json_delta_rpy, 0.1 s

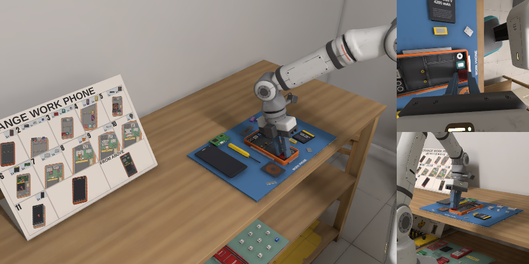R 517 0 40, -32 1 -95, -91 28 31, 21. Camera 306 948 775, 39 -72 -58, -88 -47 0

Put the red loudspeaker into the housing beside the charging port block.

{"arm": {"position": {"x": 0.0, "y": 0.0, "z": -2.0}, "grip": 0.18}}
